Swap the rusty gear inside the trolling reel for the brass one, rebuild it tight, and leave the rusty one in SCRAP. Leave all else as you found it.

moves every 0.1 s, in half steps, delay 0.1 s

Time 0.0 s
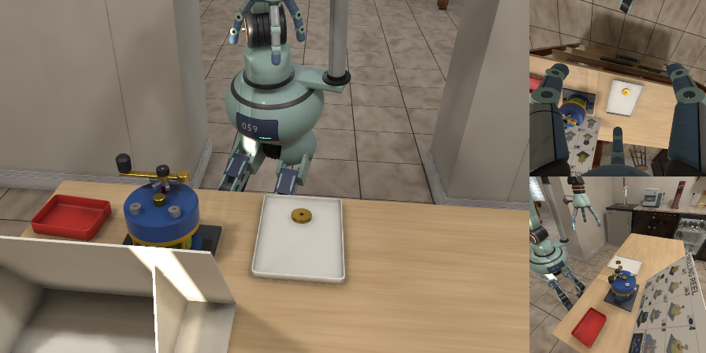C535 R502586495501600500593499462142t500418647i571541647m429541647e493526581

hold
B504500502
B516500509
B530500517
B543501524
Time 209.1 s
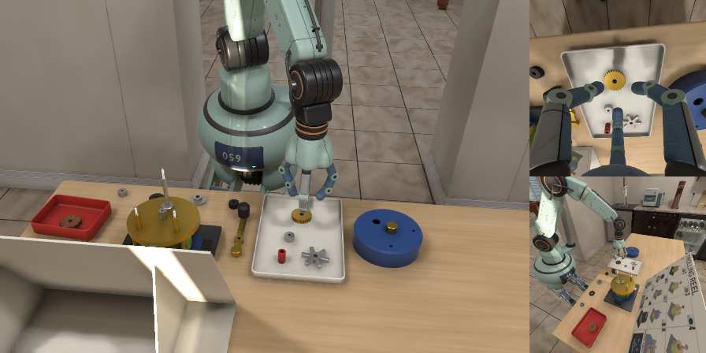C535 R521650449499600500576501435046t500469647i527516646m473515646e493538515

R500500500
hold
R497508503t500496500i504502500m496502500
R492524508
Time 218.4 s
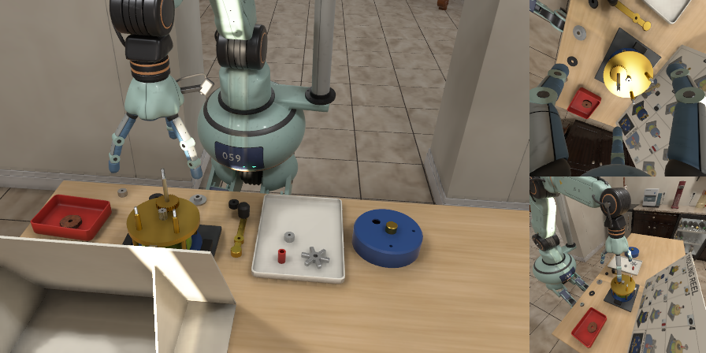C535 R455614431500600500490500400142t500418646i571541647m429541646e472539515

R498492502t500515500i490494500m511494500
R497482507500502500500t500513500
R490476521500506500500t500511500i491495500m510495500
R482476537500508500500t500506500i491495500m509495500
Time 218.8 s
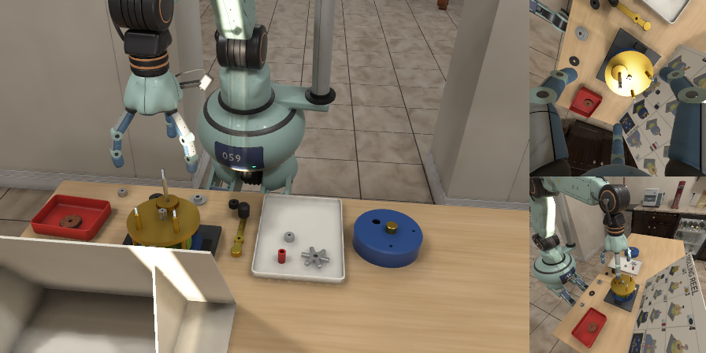C535 R455611432500600500489500401124t500431647i561535647m439535647e472538516

R476484555500506500500i491495500m510494500
R471494570500506500500t500504500i491495500m510494500
R470508575502508500500t500505500i491495500m510494500
R469520571502508500500t500507500i491495500m510494500
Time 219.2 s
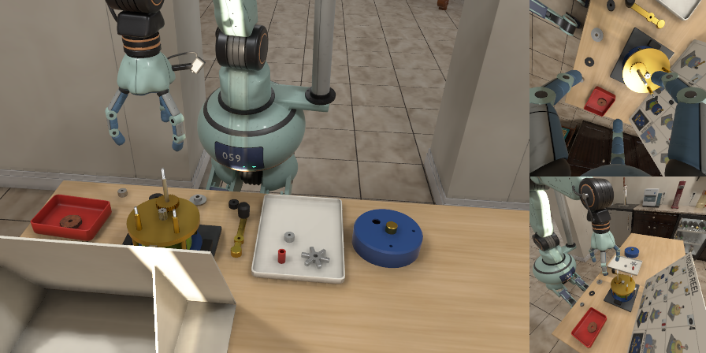C535 R449609445500600499484499401104t500437647i552530647m450529647e472532526

R472536564500506500500t500508500i491495500m510494500
R474548557500506502500t500509500i490494499m510494496
R480558546502508502500t500508500i490494496m510494492
R484568538502508500500t500508499i490494491m511494487
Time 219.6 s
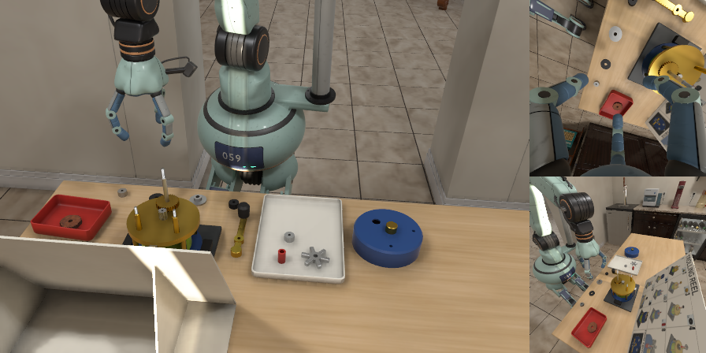C535 R443618458500600500478500402079t500446647i540523647m463522645e473528535

R486576530500506500500t500508500i489493487m509495490
R489580525500508500500t500512493i492495489m504498494
R494580518500508500500t500512490i497498494m502499497
R494582512500506500500t500512488i498499498m501499499
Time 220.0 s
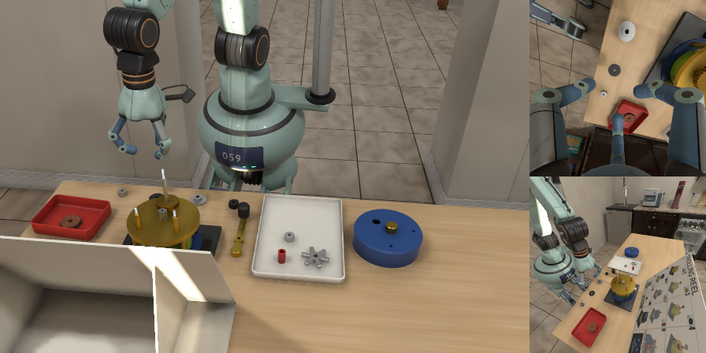C535 R441635465500600500472500404053t500459643i527515633m473516633e471528534

R495576507500506500500t500508496i497499499m503498499
R499570506500508500500t500502503i494497498m506496498
R501554504t500498502i499500500m499500500
R500538500500504500500t500501496m499501501
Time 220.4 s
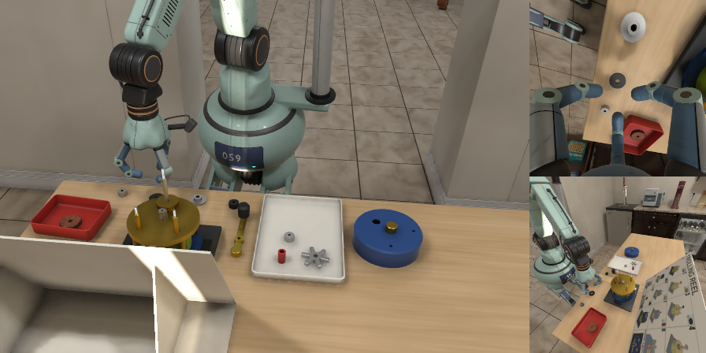C535 R440651466500600500467501406042t500468638i524514632m476513632e468532527

R500520500500504500500t500501496i499500500m501500500
R500508500t500501497i502501501m499501501
Rt500501498m499501500
hold
Rt500501499
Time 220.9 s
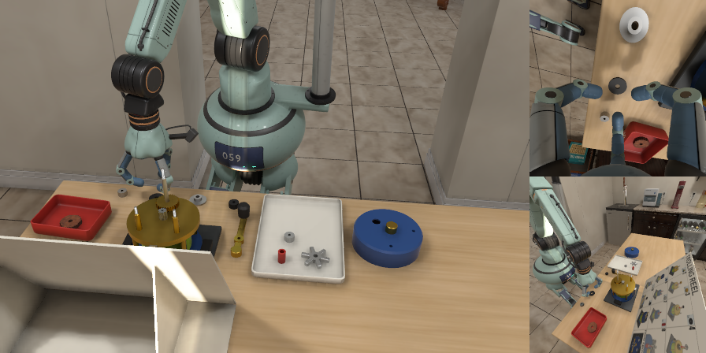C535 R440655466500600500466501406044t500469633i526515633m474515633e467534524

R500512502
R500530502
R500538500
R500536500
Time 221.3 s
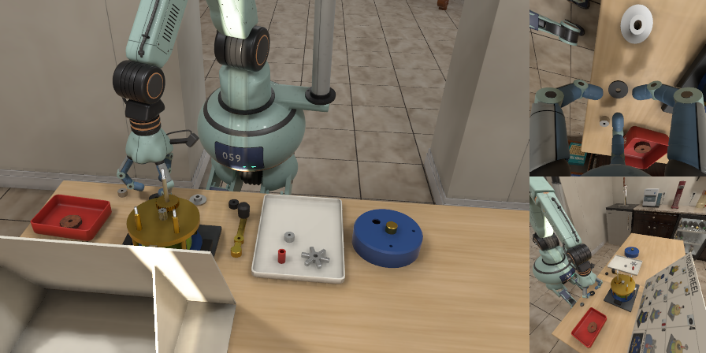C535 R440659466500600500466501406045t500469633i526515633m474515633e466535523

R500530500
R500522500
R500514500
hold
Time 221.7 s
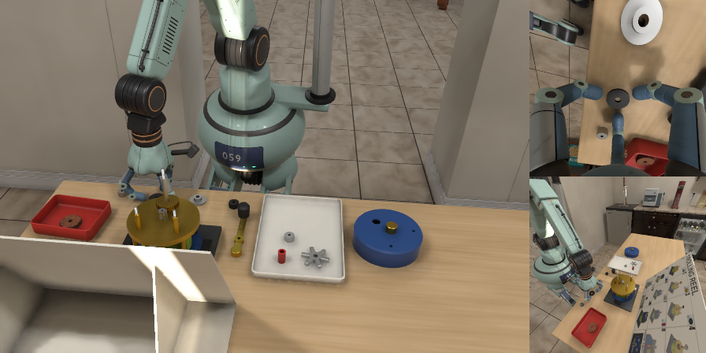C535 R440665466500600501465501406045t500469633i526515633m474515633e464538519

hold
Rt500503500i496497500m504497500
hold
Rt500505500i496497500m504497500
Rt500505500i495498500m504497500
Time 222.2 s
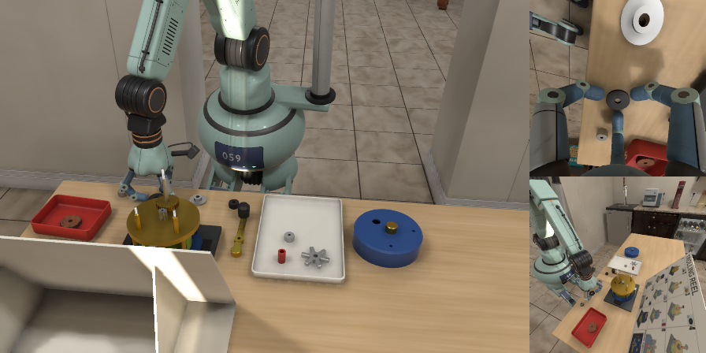C535 R440665466500600500465500406038t500472633i523513633m477513633e464538518

Rt500505500i495498500m504498500
Rt500504500i495498500m504498500
Rt500503500i496497500m505498500
Rt500499500i499499500m501500500
Rt500501499i497498498m503498498
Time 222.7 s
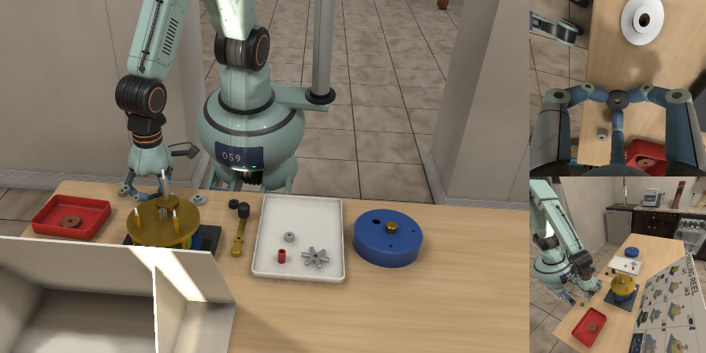C535 R440665466500600500465500406028t500477633i518511633m481511633e464538518

Rt500502498i495498497m505497497
Rm504498497
Rt500504498i495498497m505497497
Ri495498498m505497498
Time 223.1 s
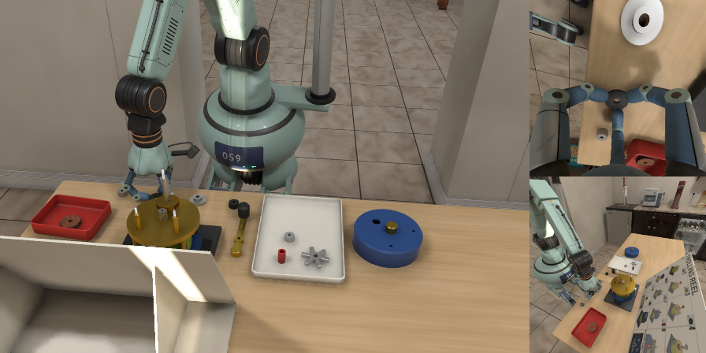C535 R440665466500600500465500406027t500477632i518510632m482510632e464538518

hold
hold
R500490500
R500472500
R500434498498498500500
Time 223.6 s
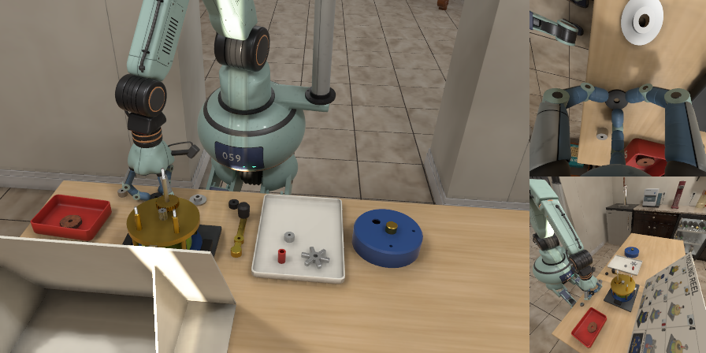C535 R440664466500600500466501406027t500477633i518510633m482510633e465537519

R501402496500494500500
R504380489500490500500
R508376480500488502500
R513372468502488502500
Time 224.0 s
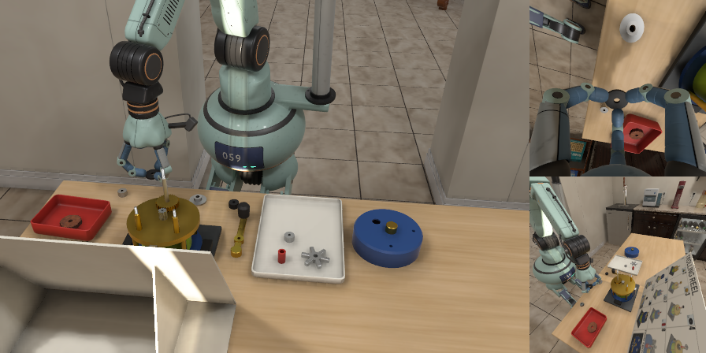C535 R440648466500600500468500405027t500477632i518510633m482510633e469531529

R520380454502488500500
R526400435500486500500
R534420416500486500500
R542452398502488500500
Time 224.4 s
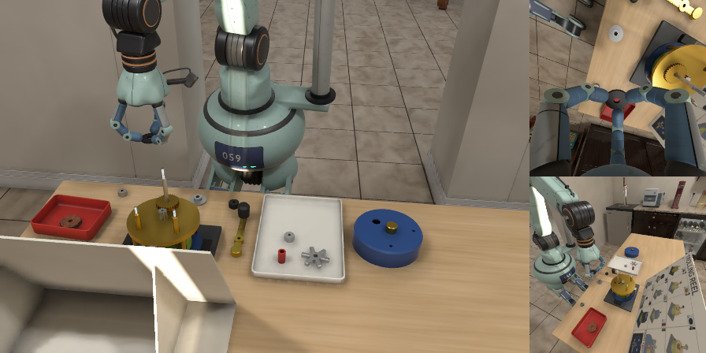C535 R444619455499600500479500402027t500477632i518510633m482510633e472528533

R546480389500488498500
R540512407500488498500
R528532436500492500500m505496497
R515530466498496500500
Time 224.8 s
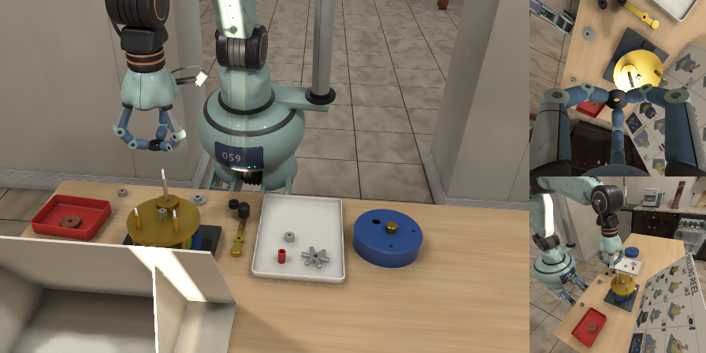C535 R452612436500600500487500401027t500477632i518510633m482510633e472537518

R504518489
hold
R500504500
hold
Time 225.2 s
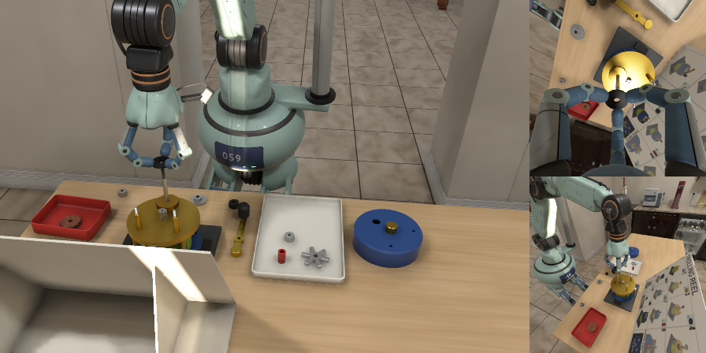C535 R455617430500600500490500400027t500477633i517510633m482510633e472539514

R500500500
R500500500
R500512500
R502524498
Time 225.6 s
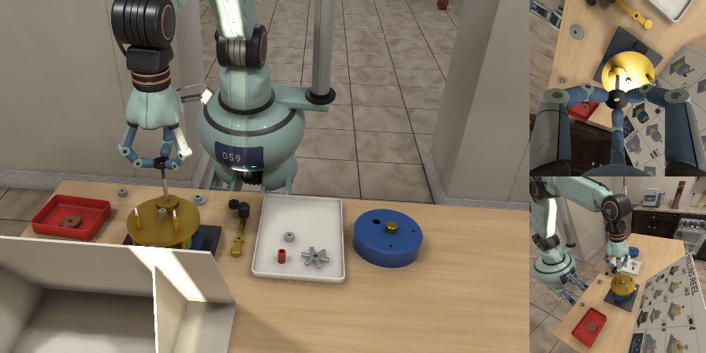C535 R455618430500600500490500400027t500477633i517510633m482510633e472539514

R502534498
R500542500
R500550500
R500552500
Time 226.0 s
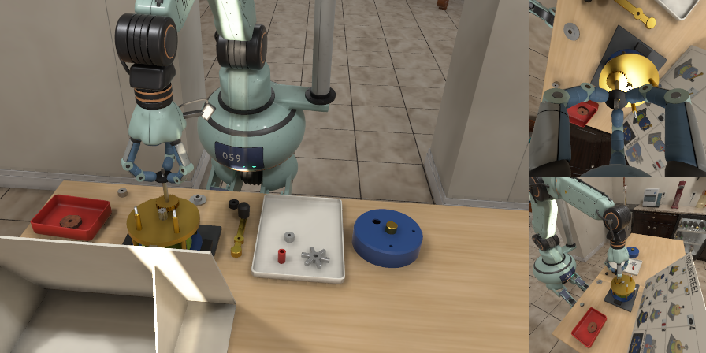C535 R455626430500600500490500401027t500477633i517510633m482510633e471541512

R500548500
R500542500i496497497m505495496
R500532500
R500522500
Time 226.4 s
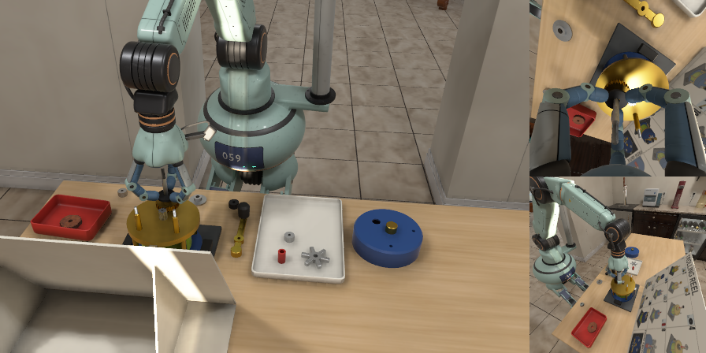C535 R455636430500600500490500401027t500477633i518510633m482510633e471543510

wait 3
Rt500502499i497499499m503498499
Rt500501500i499500500m501500500
Rt500498500i502501500m498501500
Rt500495500i504502500m496502500
Rt500490500i510506500m491506500
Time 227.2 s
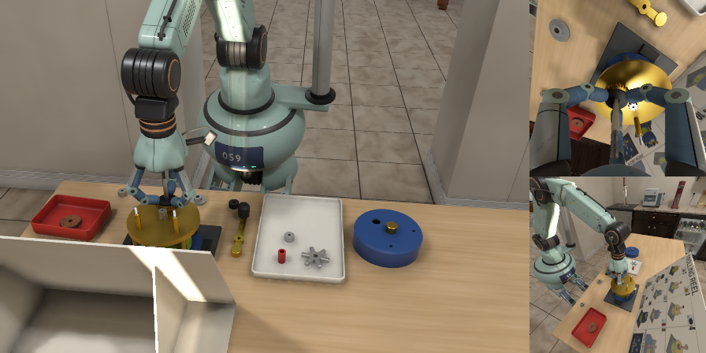C535 R455638430500600500490500401027t500477633i518510633m481509632e471543509

Rt500493500i508505500
hold
Rm498502500
hold
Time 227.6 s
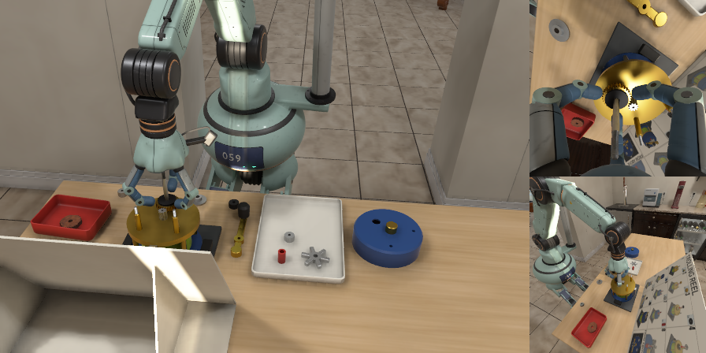C535 R455638430500600500490500401045t500468633i526515633m474514633e471543509

Rm500501500
R500490500
R500472500
R500446500
R500422500
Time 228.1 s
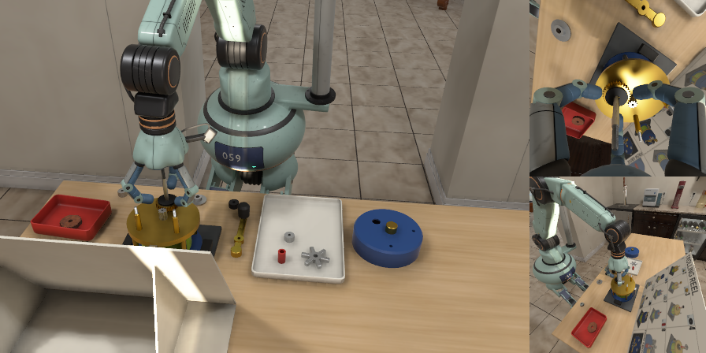C535 R455635430500600500490500401047t500468633i527515633m473516633e471543510

R500414500
R500416498
R503432514
R507452537
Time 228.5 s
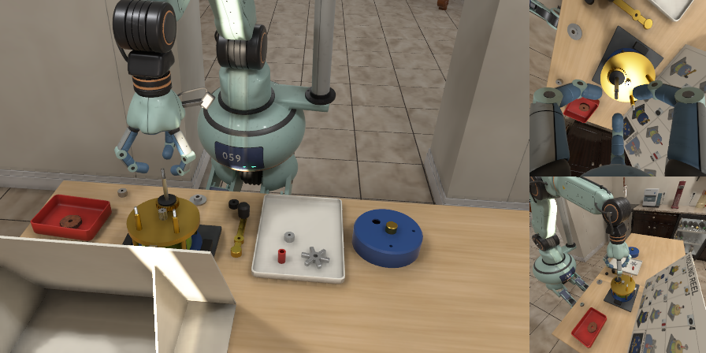C535 R455617430500600500490500400047t500468633i527515633m473516633e472540514

R514474569
R521496600
R525526609
R523560599502498500500
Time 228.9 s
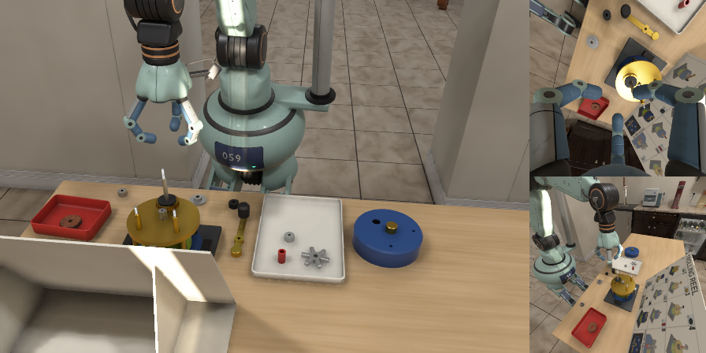C535 R458611444500600499490499401047t500468633i527515633m473516633e474531528

R518590578
R513608557
R508618537
R505624523
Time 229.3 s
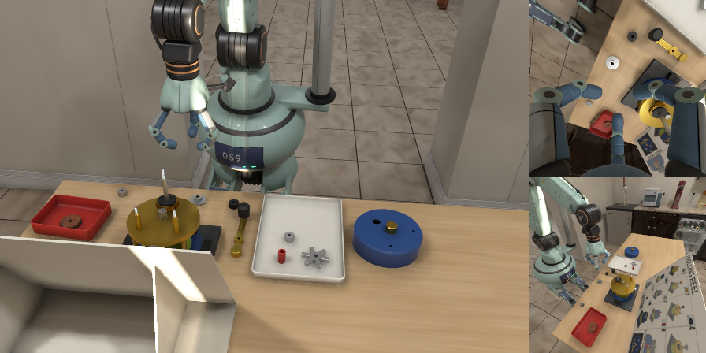C535 R462626460500600500491500400047t500468633i527515633m473516633e476526537

R503610514
R501580506
R500546502
R500518500
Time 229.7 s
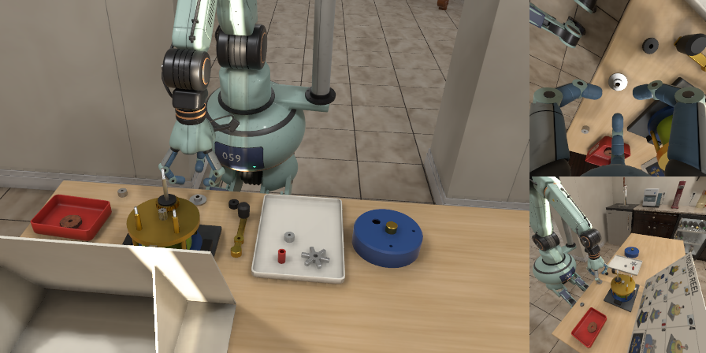C535 R463652465500600500491500400047t500468633i527515633m473516633e475531528

hold
R500500500
hold
R500510500
R500526500
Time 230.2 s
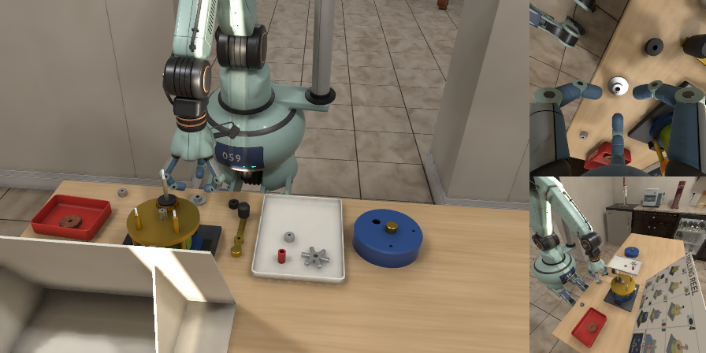C535 R463655465500600500490500400047t500468633i527515633m473516633e474531526

R498538500500502498500
R498538500
R500532500
R500524500
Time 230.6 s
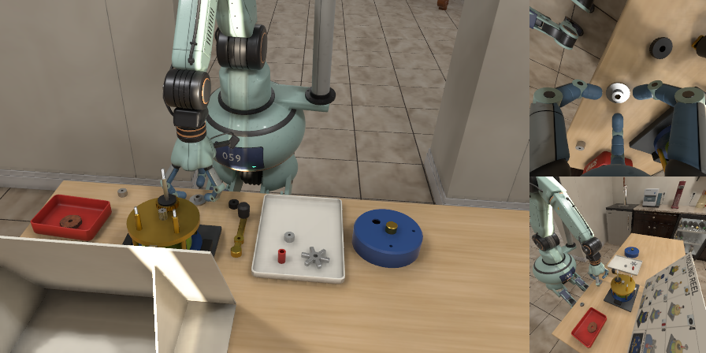C535 R463662465500600500490500401047t500468633i527515633m473516633e473534522

R500514500
hold
hold
Rt500504500i496498500m504498500
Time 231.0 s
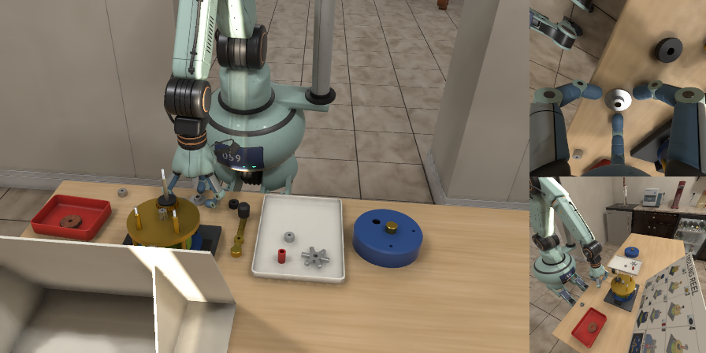C535 R463665465500600500490500401047t500468633i527515632m473516632e473536519

hold
Ri496498500m504498500
Rt500506500i496498500m504498500
Rt500506500i496498500m504498500
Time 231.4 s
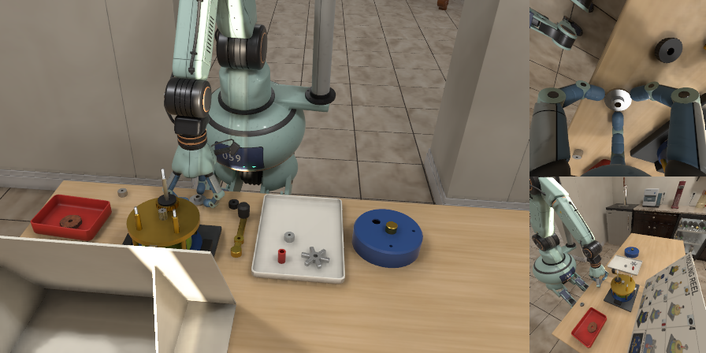C535 R463665465500600500490500401039t500472633i523513632m476514632e473536519

Ri496498500m504497500
Rt500503500i496498500m504497500
Rt500499499i499499499m501499499
Rt500501498i497498498m504498498
Rt500502498i496497497m504498497
Rt500503499i495498498m505498498
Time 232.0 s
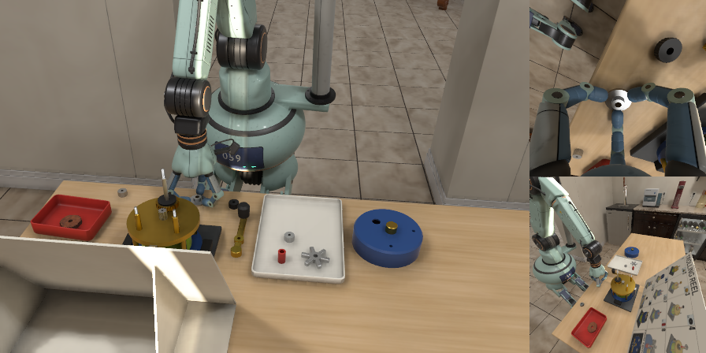C535 R463665465500600500490500401031t500476633i520512633m479512633e473535519

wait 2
R500490500
R500472500
R500436498t500502499m504498498
R499404496t500501499i496498498m503498498
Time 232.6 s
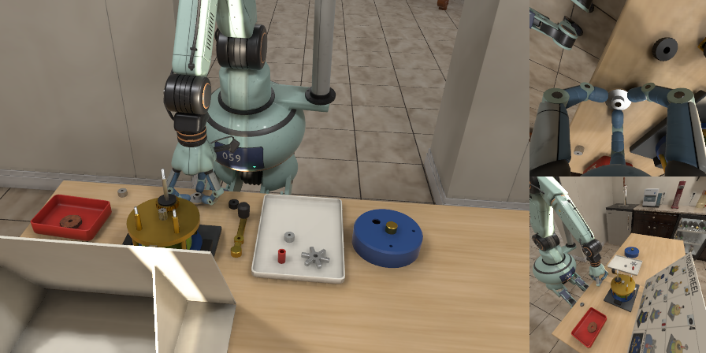C535 R463662465500600500490500401031t500477632i520511633m480512633e473534521

R498384490t500502499m504498498
R496376482
R493376471i495497497m505498497
R491382459
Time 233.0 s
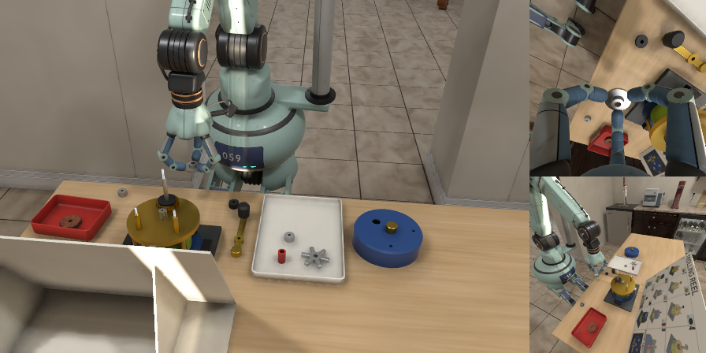C535 R462638463500600499490500401031t500476632i520511633m480511633e476528534

R486398440
R482414420500500502500m505498498
R477448401
R477480390
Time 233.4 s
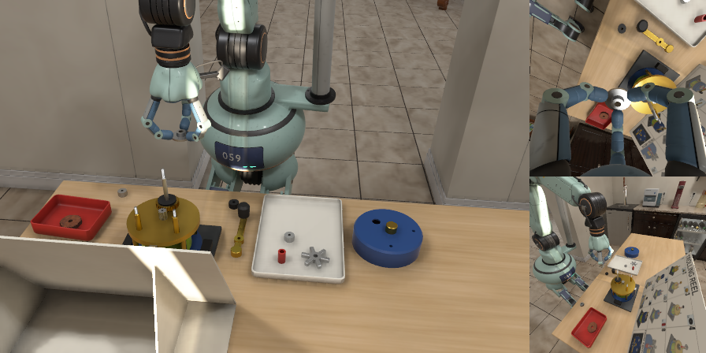C535 R460617453500600500490500400031t500476633i520511633m480511632e475528533

R481512406
R485532434
R492530467
R498518490
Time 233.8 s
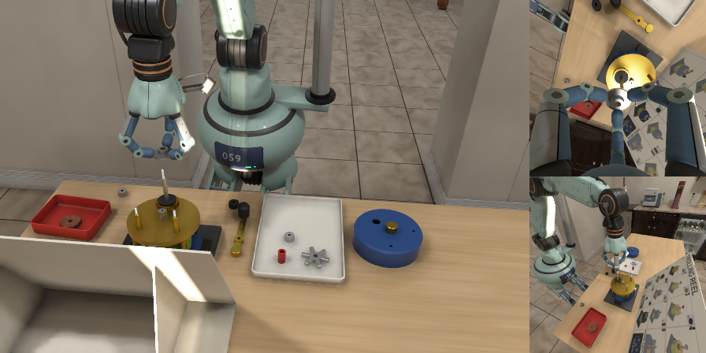C535 R455615431500600501490501400031t500476633i520511633m480511633e472538515

hold
R500502500
hold
hold
R500514502
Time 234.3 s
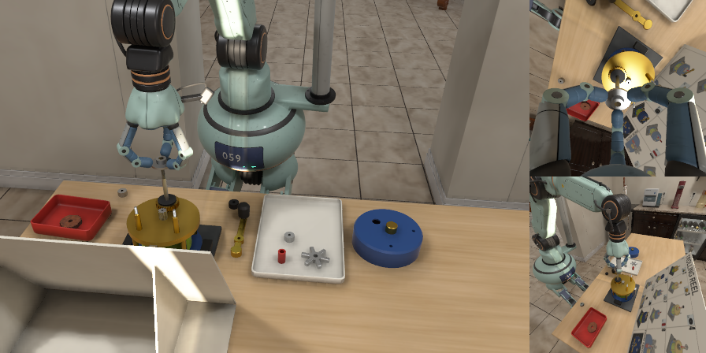C535 R455617430500600500490500400031t500476633i520511633m480511633e472539514

R500530502
R500546500
R500556498
R500562500
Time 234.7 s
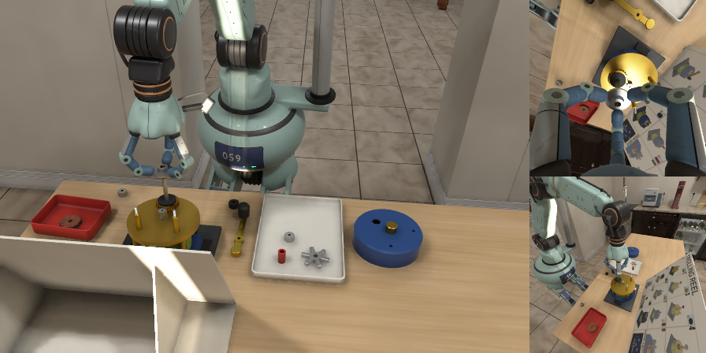C535 R455623430500600500490500400031t500476633i520511633m480511633e471540513

R500558500
R500544500
R500528502
R500512500
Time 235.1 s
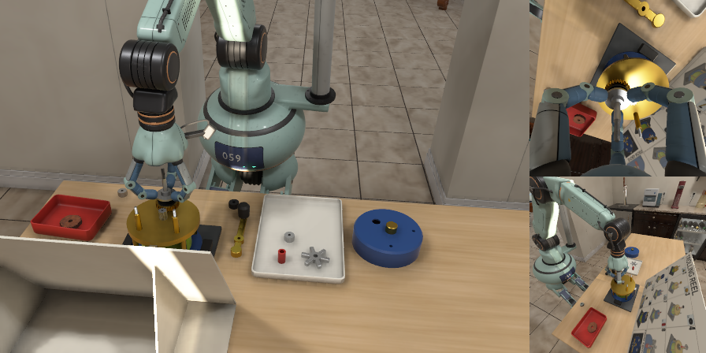C535 R455636430500600500490500401031t500476633i520511633m480511633e471543510

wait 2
Rt500502499i496498498m503498498
Rt500501500i499499500m501499500
Rt500499500i501501500m499501500
Rt500497500i503502500m497502500
Rt500494500i505503500m495503500
Rt500494500i506504500m494504500
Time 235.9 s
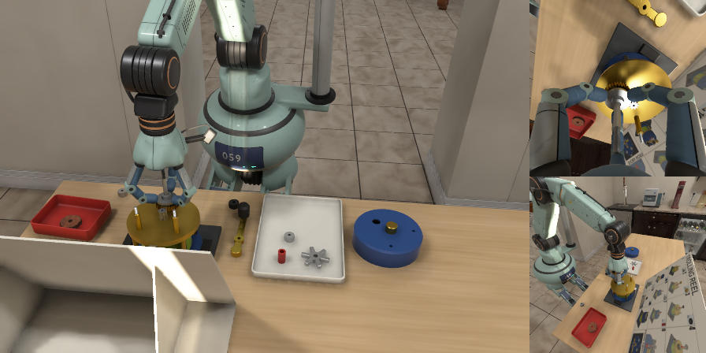C535 R455637430500600500490500401033t500475633i521511633m479512633e471543510

hold
hold
hold
R500498500
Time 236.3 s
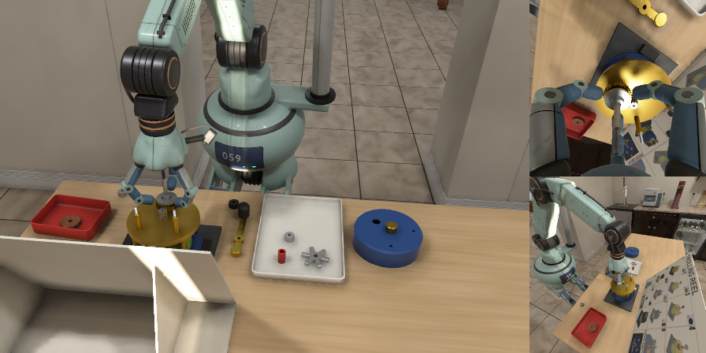C535 R455637430500600500490500401046t500469632i527515633m473515633e471543510

R500494500
R500476500
R500452500
R500426500
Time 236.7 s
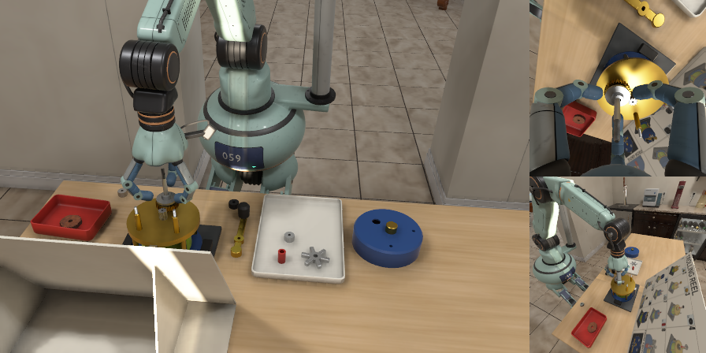C535 R455633430500600500490500401046t500469633i527515633m473515633e471542510

R500412500
R500422500
R500444500
R500470500
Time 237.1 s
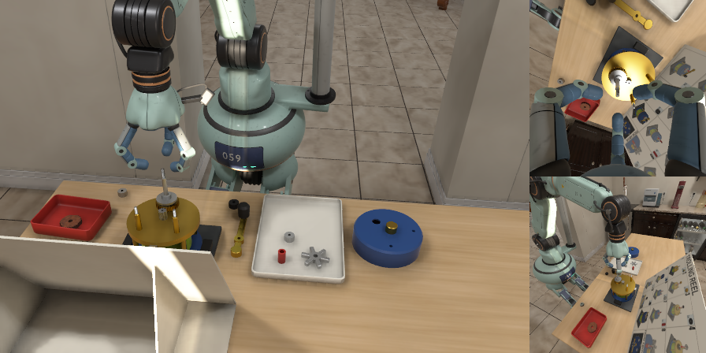C535 R455616430500600500490499400046t500469633i527515633m473516633e472539514

R500490500
hold
hold
hold
Rt500494505i505503505m495503505
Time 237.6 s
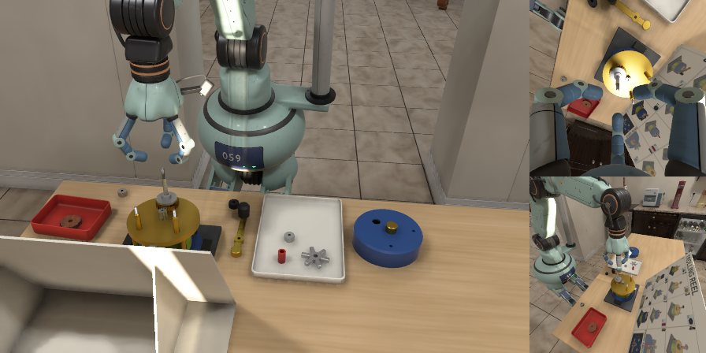C535 R455614430500600500490500400046t500469632i527515633m473516633e472539515

Rt500479513i519511513m481511513
Rt500465515i530517515m470517515
Rt500460509i534520509m466520509
Rt500471501i527516501m473516501
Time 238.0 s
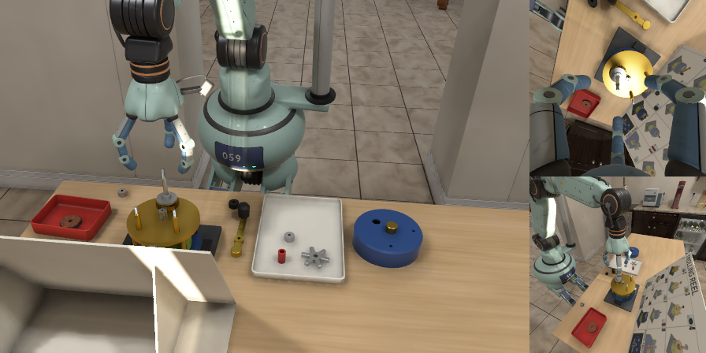C535 R455614430500600500490500400099t500442648i550528647m450529647e472539515

Rt500483498
hold
hold
hold
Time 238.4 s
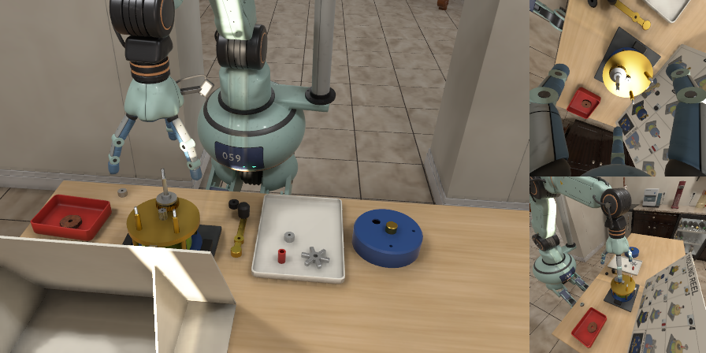C535 R455614430500600500490500400142t500418647i570540646m430541647e472539515

R516484500500488500500t500503500i496498500m503498500
R539470499500474500500t500513500i489494500m511494500
R576472499500460500500i489494500m511494500
R609484500502450500500t500510500i490494500m510494500
